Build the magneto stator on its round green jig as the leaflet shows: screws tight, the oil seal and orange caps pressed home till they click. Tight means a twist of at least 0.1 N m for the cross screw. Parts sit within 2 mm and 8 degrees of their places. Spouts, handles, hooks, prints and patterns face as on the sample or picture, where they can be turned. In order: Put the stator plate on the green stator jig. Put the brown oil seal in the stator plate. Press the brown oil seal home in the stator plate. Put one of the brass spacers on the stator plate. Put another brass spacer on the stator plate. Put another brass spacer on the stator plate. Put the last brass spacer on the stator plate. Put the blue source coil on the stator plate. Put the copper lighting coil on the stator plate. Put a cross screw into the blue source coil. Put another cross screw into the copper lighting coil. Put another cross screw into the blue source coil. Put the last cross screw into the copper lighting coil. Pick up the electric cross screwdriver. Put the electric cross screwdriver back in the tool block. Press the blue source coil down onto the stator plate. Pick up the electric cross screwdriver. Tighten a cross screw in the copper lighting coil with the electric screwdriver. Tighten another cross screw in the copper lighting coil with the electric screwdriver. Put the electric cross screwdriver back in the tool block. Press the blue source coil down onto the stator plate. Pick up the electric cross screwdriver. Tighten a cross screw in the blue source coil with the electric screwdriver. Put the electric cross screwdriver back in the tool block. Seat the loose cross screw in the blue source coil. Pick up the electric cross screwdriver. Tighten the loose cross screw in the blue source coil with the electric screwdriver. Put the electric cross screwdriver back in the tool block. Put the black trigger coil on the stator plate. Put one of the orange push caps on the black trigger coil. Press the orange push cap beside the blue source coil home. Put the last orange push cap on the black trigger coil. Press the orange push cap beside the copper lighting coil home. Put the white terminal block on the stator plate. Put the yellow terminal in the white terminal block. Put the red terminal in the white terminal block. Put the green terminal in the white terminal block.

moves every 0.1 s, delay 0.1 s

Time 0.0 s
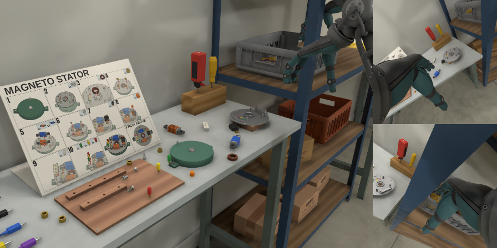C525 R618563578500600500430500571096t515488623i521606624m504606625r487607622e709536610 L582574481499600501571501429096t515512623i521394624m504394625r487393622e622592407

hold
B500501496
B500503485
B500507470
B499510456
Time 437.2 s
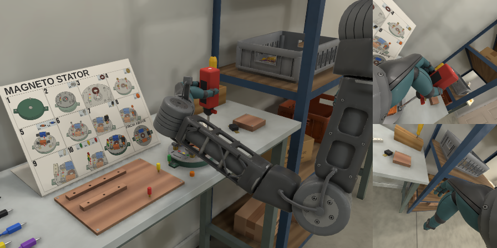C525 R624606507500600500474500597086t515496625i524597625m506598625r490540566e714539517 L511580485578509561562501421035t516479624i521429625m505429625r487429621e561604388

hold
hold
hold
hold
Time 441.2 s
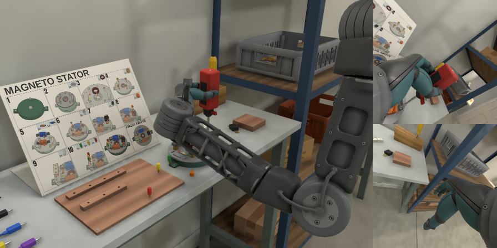C525 R624606507500600500474500597086t515496625i524597625m506598625r490540566e714538517 L511581484578510561562501421035t516479624i520429625m505429625r488428622e560603386

hold
L501504499t499456481i500527490m500516494
hold
hold
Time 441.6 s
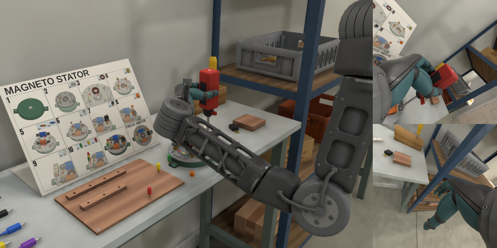C525 R624606507500600500474500597086t515496625i524597625m506598625r490540566e714538517 L511581484578509561562501421035t516479624i522429625m504429625r488429622e560603386

hold
hold
hold
L500504500
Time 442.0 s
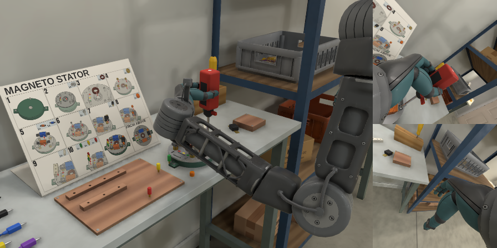C525 R624606507500600500474500597086t515496625i524597625m506598625r490540566e714538517 L511581484578509561562501421035t516480624i522429625m504429625r488429621e560603386

hold
L501504500t499454481i498525492m500514496
hold
hold
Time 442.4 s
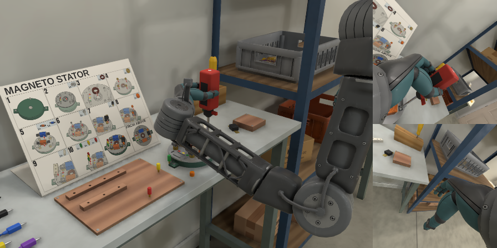C525 R624606507500600500474500597086t515496625i524597625m506598625r490540566e714538517 L511581485577510563563501422036t516481625i521431624m504431624r488431621e561603386

hold
hold
hold
L502502499499497500500e503498489
L503500498499491500500e508496478
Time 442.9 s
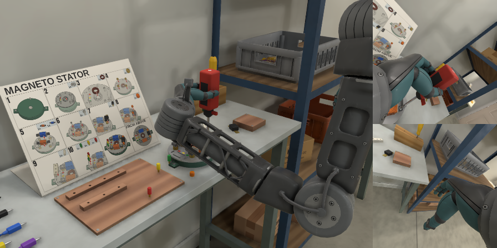C525 R624606507500600500474500597086t515496625i524597625m506598625r490540566e714538517 L511581485577510563564501423036t516481625i521431625m504431624r488431621e562603384

L504500497500489500500e510494475
L503500498500491500500e508493477
L500499499500494500500e503493482
L500498499500497500500e498494488
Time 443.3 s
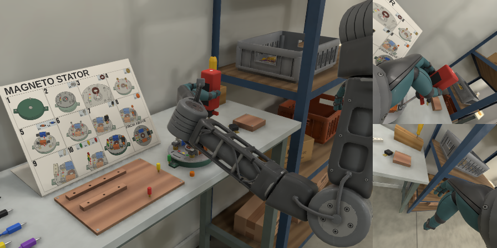C525 R624606507500600500474500597086t515496625i524597625m506598625r490540566e714538517 L512581484567510574574500433036t514481625i521430625m504430625r488429621e565600375

L500497500e497497493
L500496501
L499496501501500500500
hold
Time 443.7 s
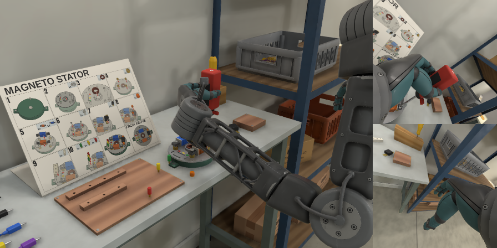C525 R624606507500600500474500597086t515496625i524597625m506598625r490540566e714538517 L512580484566510575575500434036t512481624i520431625m504429625r488428622e563599373

Lt506454481i500524491
hold
hold
L496490496499501500500
